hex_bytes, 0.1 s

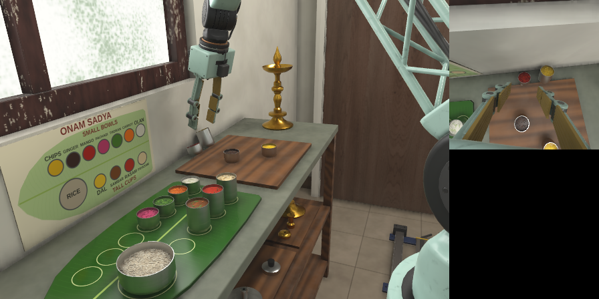R -91 311 1169, -22 95 20, 66 0 75, 74. Base. Camera 456, -2 34 94, 100 5 0

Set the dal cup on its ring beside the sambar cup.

86790382083580475E943800800800
